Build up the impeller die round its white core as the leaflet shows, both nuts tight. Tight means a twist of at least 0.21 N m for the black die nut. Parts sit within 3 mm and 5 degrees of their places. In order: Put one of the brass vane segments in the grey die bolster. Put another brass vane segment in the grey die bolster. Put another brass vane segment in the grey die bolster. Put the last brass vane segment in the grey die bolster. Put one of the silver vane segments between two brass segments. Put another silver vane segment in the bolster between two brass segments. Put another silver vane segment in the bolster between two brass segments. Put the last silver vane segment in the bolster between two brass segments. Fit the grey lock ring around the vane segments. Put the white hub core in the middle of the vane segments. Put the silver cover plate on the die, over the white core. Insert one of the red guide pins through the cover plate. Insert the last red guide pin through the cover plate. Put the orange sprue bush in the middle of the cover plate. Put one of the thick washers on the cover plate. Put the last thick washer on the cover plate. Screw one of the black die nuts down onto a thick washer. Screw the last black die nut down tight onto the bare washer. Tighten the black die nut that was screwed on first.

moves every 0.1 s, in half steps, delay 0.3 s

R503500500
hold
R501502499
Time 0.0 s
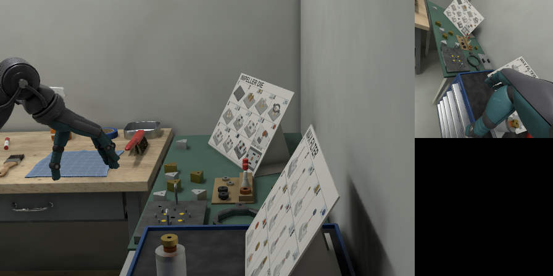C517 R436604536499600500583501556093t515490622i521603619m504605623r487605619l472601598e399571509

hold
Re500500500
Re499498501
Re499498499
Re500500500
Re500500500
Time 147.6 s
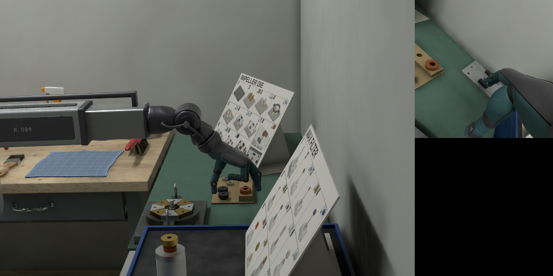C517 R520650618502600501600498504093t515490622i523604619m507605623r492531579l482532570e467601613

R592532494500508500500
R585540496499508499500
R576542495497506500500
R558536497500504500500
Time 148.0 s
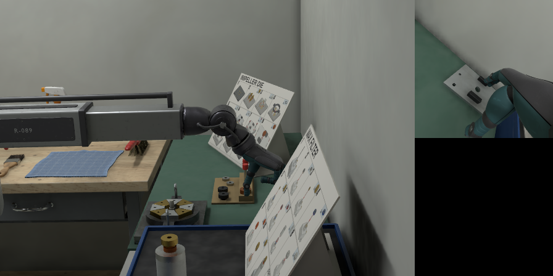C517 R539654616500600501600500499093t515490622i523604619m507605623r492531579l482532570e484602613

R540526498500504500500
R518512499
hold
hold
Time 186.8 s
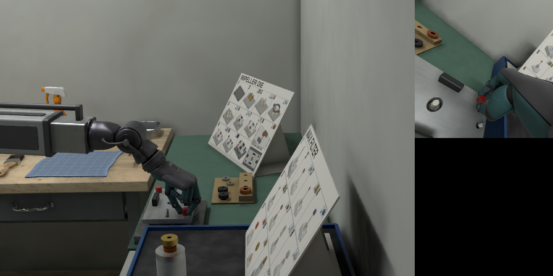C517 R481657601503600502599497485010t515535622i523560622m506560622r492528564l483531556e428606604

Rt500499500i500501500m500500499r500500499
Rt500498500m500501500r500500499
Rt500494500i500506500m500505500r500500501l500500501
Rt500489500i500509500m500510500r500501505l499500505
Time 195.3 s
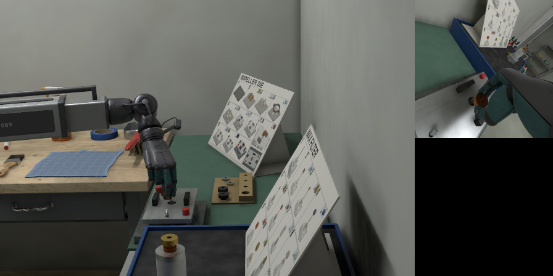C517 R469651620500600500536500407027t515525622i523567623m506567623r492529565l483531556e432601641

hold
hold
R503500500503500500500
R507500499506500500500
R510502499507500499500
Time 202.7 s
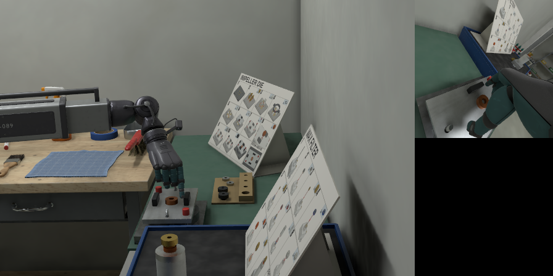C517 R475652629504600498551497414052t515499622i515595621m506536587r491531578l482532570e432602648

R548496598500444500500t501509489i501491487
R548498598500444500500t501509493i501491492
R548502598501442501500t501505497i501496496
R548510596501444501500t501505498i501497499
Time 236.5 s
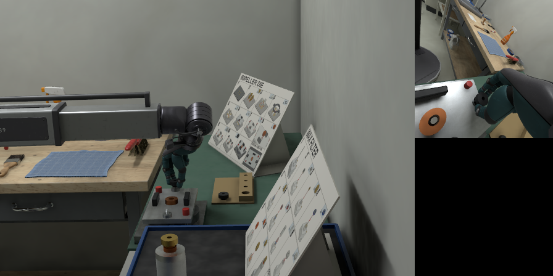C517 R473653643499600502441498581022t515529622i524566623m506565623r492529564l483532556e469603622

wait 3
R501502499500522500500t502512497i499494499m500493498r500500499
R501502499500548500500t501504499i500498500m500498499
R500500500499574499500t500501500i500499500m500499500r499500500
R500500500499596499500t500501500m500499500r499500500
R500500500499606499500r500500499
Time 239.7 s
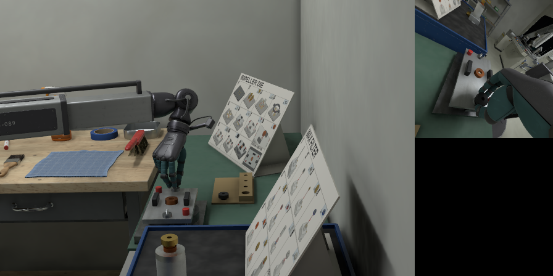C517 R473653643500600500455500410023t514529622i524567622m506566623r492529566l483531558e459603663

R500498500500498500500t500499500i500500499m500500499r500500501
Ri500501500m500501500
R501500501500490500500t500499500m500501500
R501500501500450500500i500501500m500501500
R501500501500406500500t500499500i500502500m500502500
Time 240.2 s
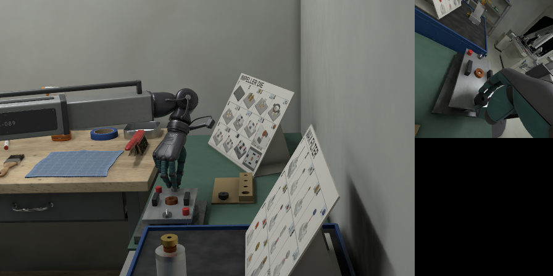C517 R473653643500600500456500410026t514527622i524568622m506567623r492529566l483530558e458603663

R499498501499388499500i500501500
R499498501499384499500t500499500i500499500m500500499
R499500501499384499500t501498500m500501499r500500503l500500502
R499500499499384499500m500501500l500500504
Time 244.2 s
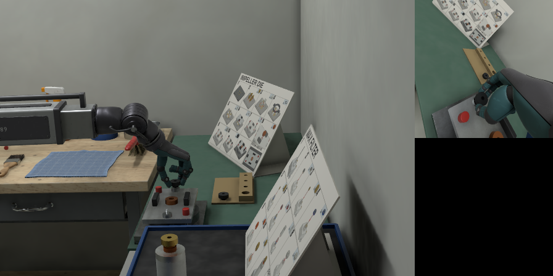C517 R472654643498600501596502529022t514530621i524567623m506566623r492529570l484530560e424602629

R503500506497614500500l500501499
R503500506497616500500t504511497i499496500r500500497
R504500504497616500500t504513496i499494499m499491497r500500497
R506500503497616500500t504515495i499493499m499490497
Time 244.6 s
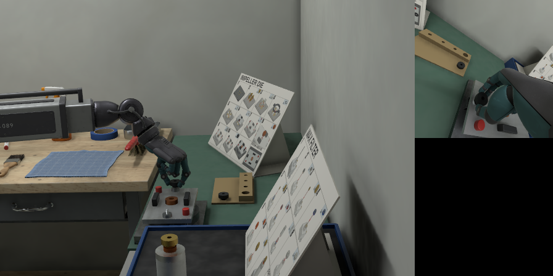C517 R472654643499600502585502448023t513530621i524568622m507567623r492528566l483531557e424603648

R506500503499616501500t503514496m500491497r500501498
R506500503500616503500t503513496i499495499m500492497
R506500503500616503500t503512496m500493497
R504500501499586501500t503511497i499496499m500493498l501500500
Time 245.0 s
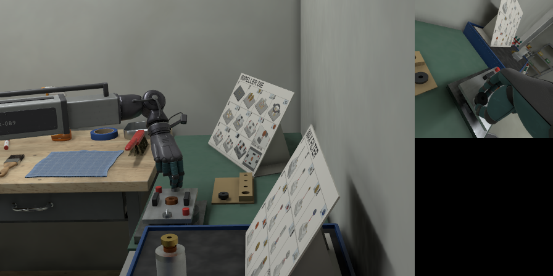C517 R473654644501600501515501401022t514530622i524568623m506566623r492528564l483531557e441603662

R504500501499538501500t503510497m500493498
R503500500500510503500
Ri500495499m500492497
Rt503511497
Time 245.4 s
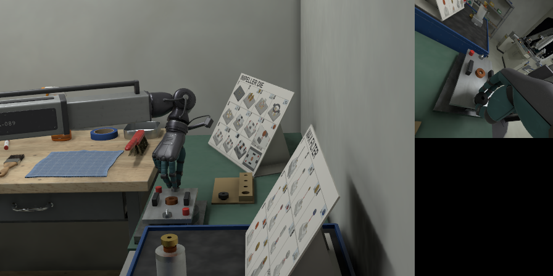C517 R473653644501600500456500410023t514530621i523568623m506567623r492529564l483531556e458603663

R503500500500498500500t501505499i500498500m500496499
Rt499500500i499500500m500501500r500500501
R504500501500498500500t500499500i499501500r500500501
R503500500500496500500i500501500m500501500r500500499
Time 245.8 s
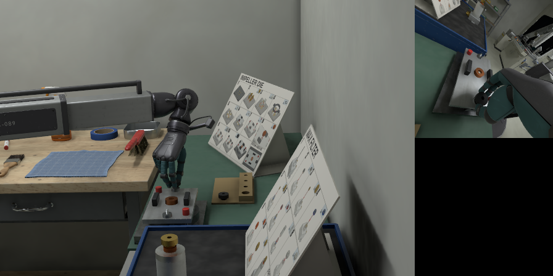C517 R473653644500600500455500411023t514530622i524568623m506567623r492529564l483531556e458603663

R501500501500468500500t501499500i500501500m500501500r500500499
R501500501499422501500t501499500i500502500m500501500
R500500500499392501500m500501500
R500498500500386500500i500501500
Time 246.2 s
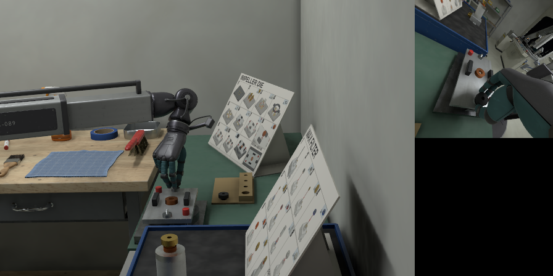C517 R473653644501600500460500408026t514528622i523570623m506569623r493529565l483531557e458603663

R500498500499384499500i500499500
R500500500499384499500i500498500
R499500499499384499500i500497500
R499498499500384497500
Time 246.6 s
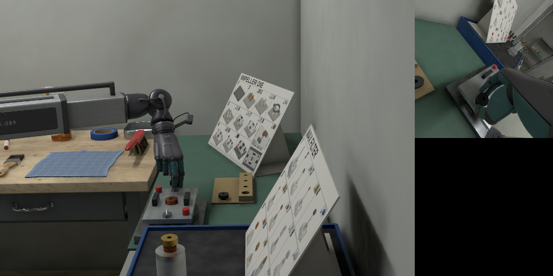C517 R473653644499600500546501411029t515527622i523571623m506570623r493529565l483531556e435603659

R500498497501386499500
R501500496501390499500t500499500r500500502l500500502
R501500496501392499500t500498500
R501500496501390499500l500500502
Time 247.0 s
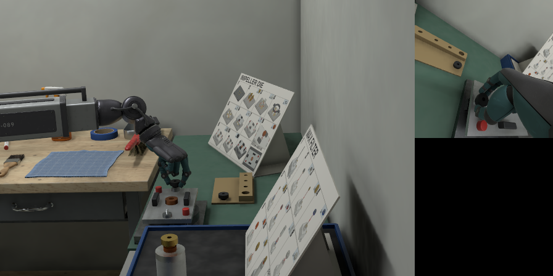C517 R473654644498600499598501479028t515527622i523568623m506570623r493529565l483531556e422602642

R503498497503388500500r499500501l500500502
R504500499503388500500l500500502
R504500499503386500500
R503500500503384503500
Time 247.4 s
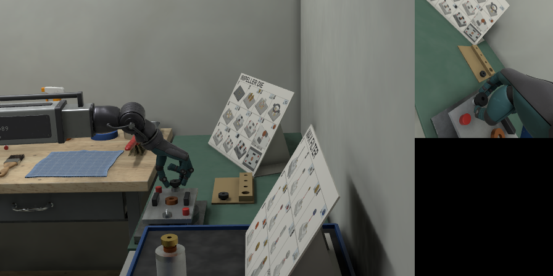C517 R473654643500600498581502558030t515525622i523569623m506570623r493529567l483531559e428602624

R503500500503384503500
R503500500500384503500
R504500501500384503500
R504498501500384503500
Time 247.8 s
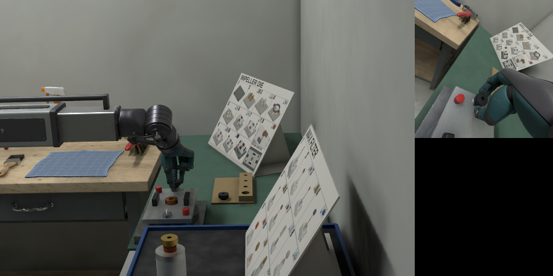C517 R473653643501600499519501598030t515525622i523569623m506570623r492529568l483531560e443603617

R504498501499406504500
R503498500499452504500
R501500501500486503500
R500500500500498503500
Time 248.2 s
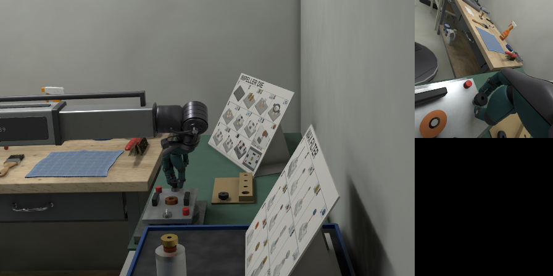C517 R473653643502600500434501575030t515525622i523569623m506570623r492529568l483531560e469602624

hold
hold
Rt500503500i500501500m500496500r499502510l499502511
R500500500500502500500t501505499i500498500m500497499
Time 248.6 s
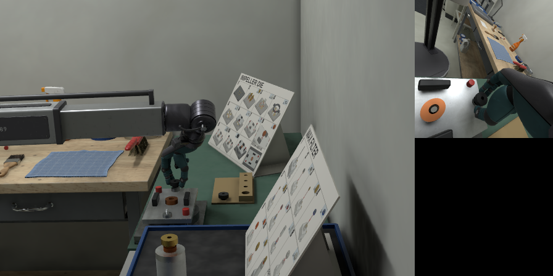C517 R473653643500600500429500571030t515525622i523569623m506570623r492529568l483531560e471603625

Rt502516495i499492498m500492497r500501504l500501506
R500500500500510500500t502522492i499488498m500489496r500499496l501500497
R500500500500550500500t501516495i499491498m500492497r500499496l502500496
R500500500500594500500t502517494i499491498m500491497r500499496l502500496
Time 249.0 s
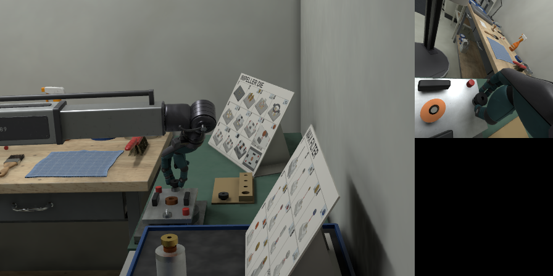C517 R473653643500600500430500571026t515528622i523569623m506568623r491531577l482532569e471603625

R500500500500612500500i499490498r500499496l501500496
R500500500500614500500t503518494m500491497r500499496
R500500500501616499500t503519493i498490498m500490496r500499496l501499496
R499500501501616499500r500499496l501500496
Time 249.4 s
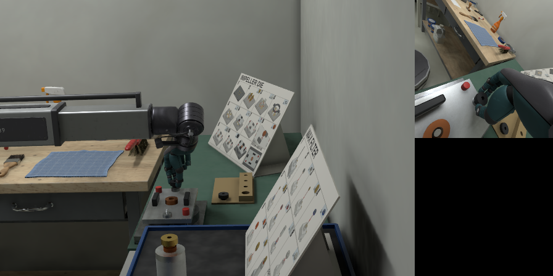C517 R473653643500600499480501598022t514530621i524567623m506567622r492529572l483532563e458603617

R499500501501616499500t503517494i498491498m499492497r500499496
R499500501500616497500t503516494i498492498r500500496l500500498
R500498503499614496500t503515495
R501498504500612497500t503514496m500493498r500500497
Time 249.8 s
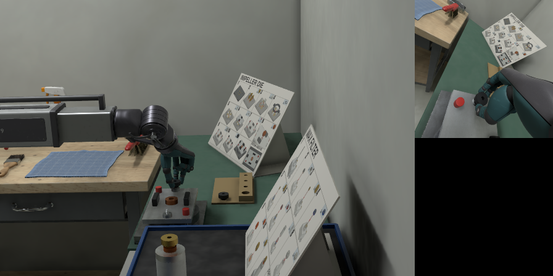C517 R473654643498600500554501584022t514530621i524567623m507567622r492528568l484531558e440603617

R501500504500610497500r500501497
R501500504499608499500
R501498504497612500500
R504500504497614500500i499493499
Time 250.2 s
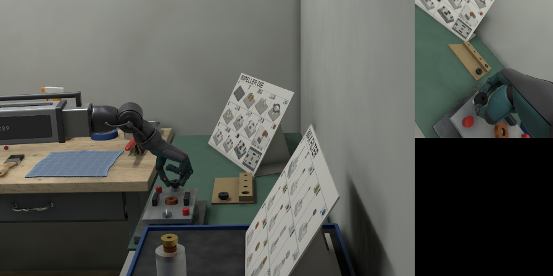C517 R472654643499600501600501504022t515529621i523567623m506567622r492528565l483531557e421603634

R504500504497616500500t503513496
R504500501497618500500m500494498
R504500501497616500500t503511496
R504500501499616501500t503510497i499495499m500495499
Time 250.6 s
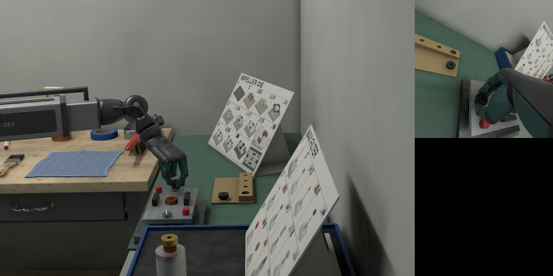C517 R472654643500600502569501428023t514529621i523567623m506567623r492529564l483531556e427603653

R504500501500616503500m500496499
R504500501500612503500t503510497
R504500501499576504500t503509497
R503500500499532504500
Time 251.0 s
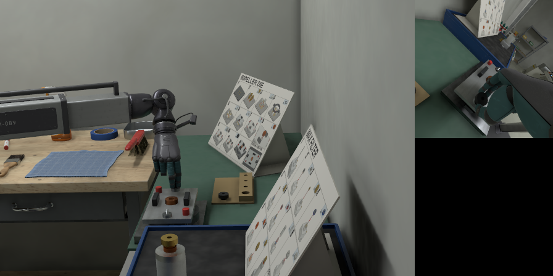C517 R473654644501600501488501401023t515529621i523567623m506567623r492529564l483531556e448603663

R503500500
R503500500500500500500t503510497m500495498
Rt503511497
Rt503510497
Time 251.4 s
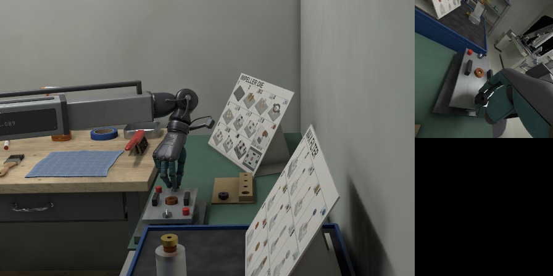C517 R473654644500600500455500411023t515529621i523567623m506567623r492529564l483531556e459603663

Rt501504499i500498500m500498500r500500499
R503500500500498500500t500499500i500501500m500500501r500500501
Rm500501500r499500500
R501500501501494501500t500499500i500501500r500500499
R501500501501458501500i500501500m500501500r500500499
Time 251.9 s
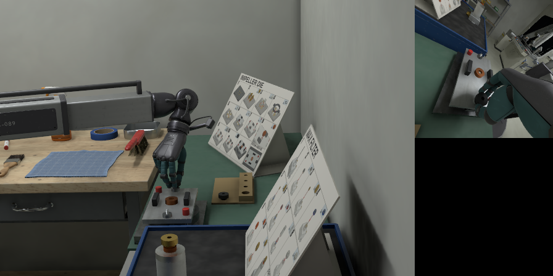C517 R473654644501600500456500410025t515528621i523568623m506568623r492529565l483531556e458603663

R501500501500414500500t500498500i500502500m500502500
R499500501499390499500i500501500
R499500499499384499500t500499500
R499498499499384499500r500500501l500500501
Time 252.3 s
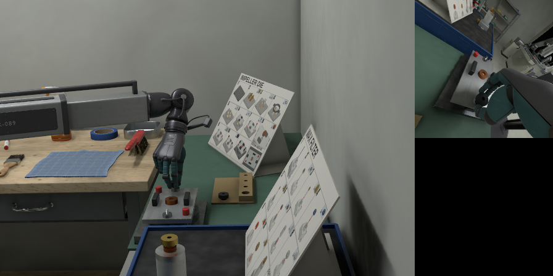C517 R473654644500600501477501403027t515527621i523570623m506570623r492529565l483531557e455603663

R500498500499384499500t500499500r500500504l500500502
R500500500500382497500m501500500r499502509l500500509
R499500499500384497500l500500506
R497498497500388497500r499502506l499501508
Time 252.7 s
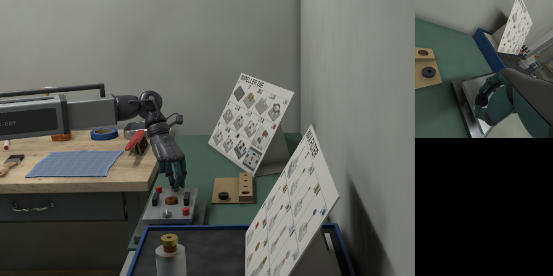C517 R473654644498600500567501426030t514526621i523570623m506571623r492528566l483531557e429603654

R500498497501390499500t501499501r500501503l499501506
R503500497501388499500r500501503l500501506
R504500496501390499500
R503500497501390499500r500500501
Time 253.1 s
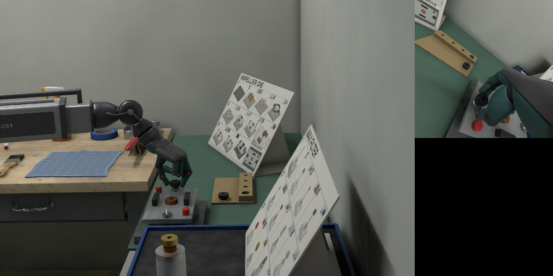C517 R472654644498600499600502503031t515525622i523570623m507571623r491531576l482531567e421603636

R504500499503386500500
R504500499501384501500
R503500500501382501500
R503500500503382503500
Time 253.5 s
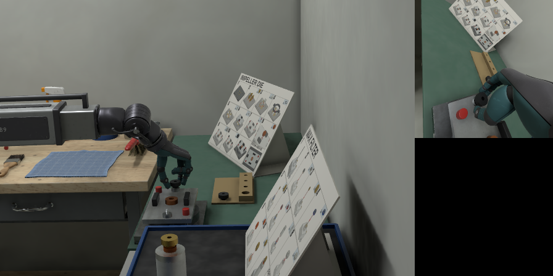C517 R473654643500600498564501576031t515524622i523570623m507571623r491531578l482532570e433603620

R503500500501384504500
R504500501500384503500
R504500501500384503500
R503498503500414503500
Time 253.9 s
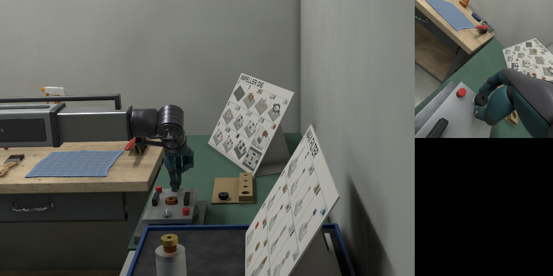C517 R473654643501600499493501600031t515524622i523570623m507571623r491531578l482532570e450603616

R501498501500460503500
hold
hold
R501500501t500501500i500499500m500499500
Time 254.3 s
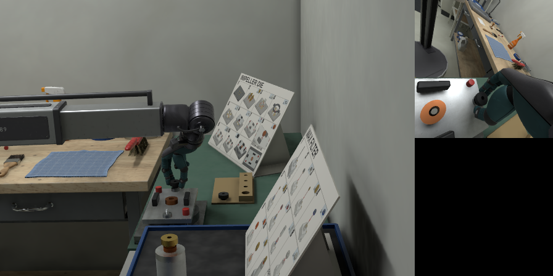C517 R473653643501600501430500571031t515524622i523570623m507571623r491531578l482532570e470603624

R501500501499502501500t500505500i500496500m500496500
Rt500509497i500495499m500495498r500500499
R501500501500502500500t502519494i499489498m499490497r500499496l501500497
R501500501500512500500t502519493i499489497m499490496l502499496
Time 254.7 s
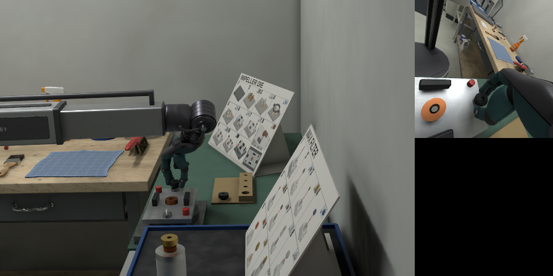C517 R473653643500600500429500571028t515526622i524569623m507569623r491531578l482532570e471603625

R500500500500550500500t502517494i499490498r500499496
R500500500500592500500t501511496i499493498m500495498r500499496l502499496
R500500500500612500500t502512496m500495498r500499496l501499496
R499500499500616500500t502514495i498492498m500494498r500499496l501499496
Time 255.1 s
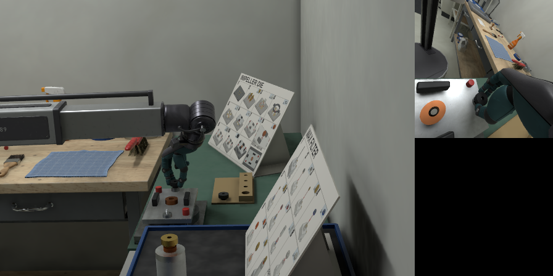C517 R473654643500600500442500582022t515530621i524567623m506567622r492531575l483531566e468603622

R499500501501616499500t503519493i498489498m500491497r500499496l501500497
R499498501501618499500t503522491i498487497m500489496r500499496l500500497
R499498501501616499500t503523491r500499496
R500500503500614497500t503522492r500499496l500501498
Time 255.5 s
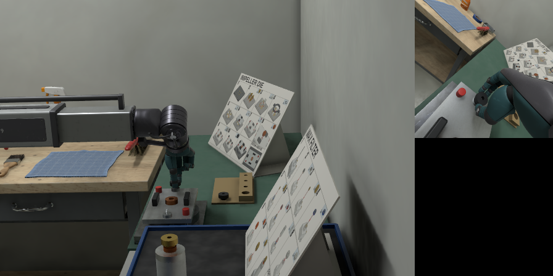C517 R473654643498600499524501597023t515529621i524567623m506567622r492529571l484530561e446603616

R500498503500614497500t503521492r500500496
R499498504500612497500t503519494i499490498m500492498l500501499
R500498506500610497500t504517494r500500497
R500498506499608499500t504515495i498491498m500493497r500500497
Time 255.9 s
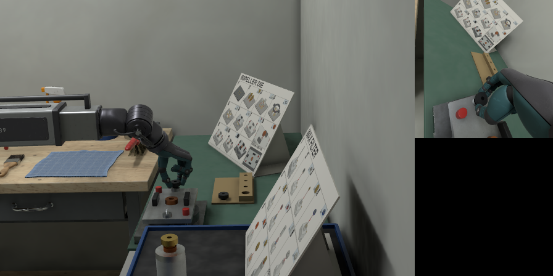C517 R473654643498600501590501544022t514529621i524567623m506566622r492528567l483531558e426603626

R503500506499612499500t504513496i498492498m499493497
R503500506497614500500t504511497i499493499m499494498l501500500
R503498506497616500500
R504500504497616500500t503513496i499492498
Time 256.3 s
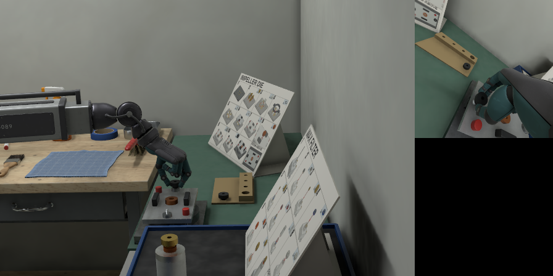C517 R472654643499600502593501463023t514529621i523567623m506567622r492528565l483531557e422603644

R506500503499616501500t503512496
R506500503499616501500t503511497i499493499
R506500503499616501500i499493499
R504500501500614503500t504513496i499492499
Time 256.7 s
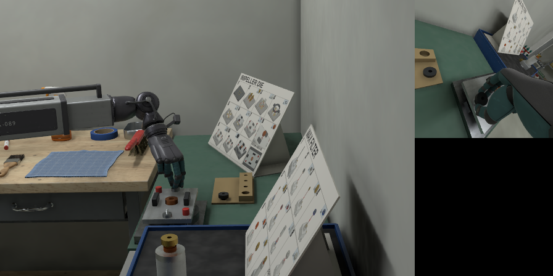C517 R473654643501600502531501405023t514529621i524567623m506567623r492528564l483531556e437603660

R504500501499578504500t504512496
R504500501499532504500t503510497i498493498m500495498
Rt503508498i499494499m501496499
Rt503507498
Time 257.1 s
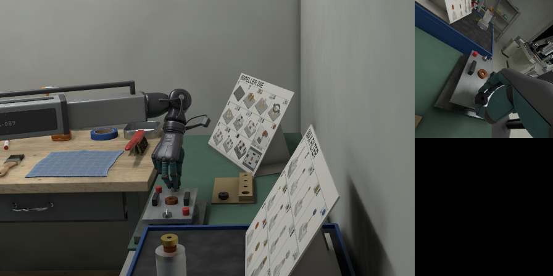C517 R473654644502600500457500410023t515529621i524567623m506567623r492528564l483531556e457603663

Ri499494499m500496499
Rt501503499i499498499m499498499r500500499
R503500500501498501500t499500500i499500500m499500500r500500501
R503500500501496501500i500501500m500501500r499500500
R503500500500494500500t500499500r500500499
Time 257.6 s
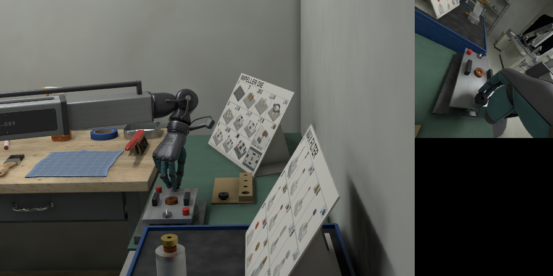C517 R473654644501600499455500411024t515529622i524568623m506568623r492528564l483531556e458603663

R501500501500458500500i500501500m500501500r500500499
R501500501500414500500t501498500i500502500m500502500
R499500501499390501500
R499498501497384500500i500501500m500501499
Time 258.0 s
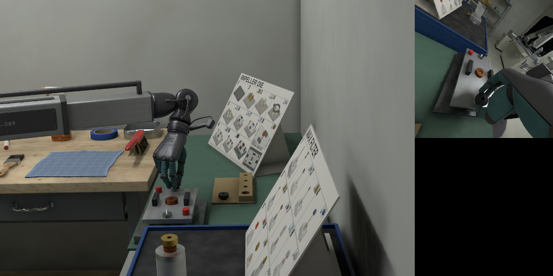C517 R473654644500600500457500410027t514528622i523569623m506569623r492528565l483531556e458603663

R500498500499384499500t500499500m500500499r500500503l500500502
R499500499499384499500t500499500i500499500m500499500r499501506l499500509
R499500499499384499500l499500506
R499498499500382497500l500501509
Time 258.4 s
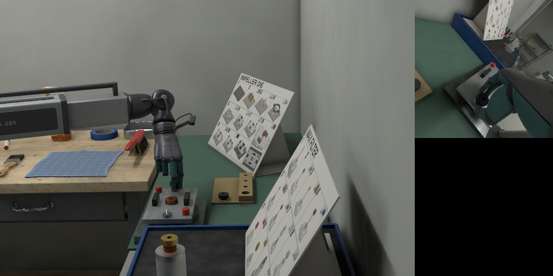C517 R473654644499600500540501408030t515526622i523571623m506571623r492528565l483531556e434603658

R500498497501386499500m501500500r500502505l500501506
R501498496501390499500r500502505l500501506
R501500496501390499500r500501503
R501500496501390499500r500500502
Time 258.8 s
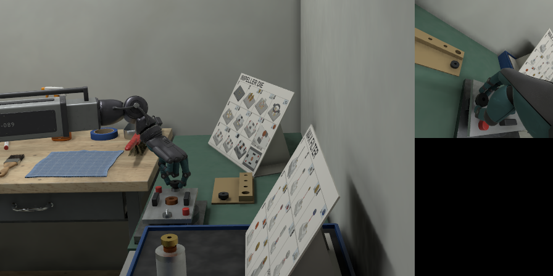C517 R473654644498600499596501472030t515525622i523570623m506570623r492530572l482531565e422603641

R503500497501388499500l500501502
R504500499503384500500
R504500499503384500500
R504500499501382501500
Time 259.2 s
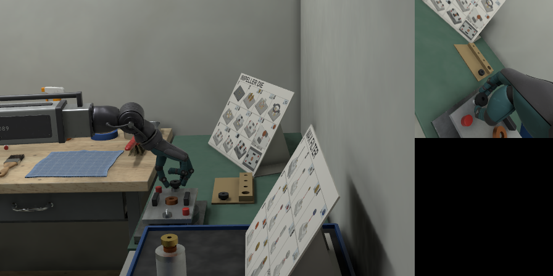C517 R472654643500600498585502552030t515525622i523570623m507570623r492531577l482532569e428603624

R504500501500382503500
R504500501501384504500
R503500500501384504500
R503500500500384503500
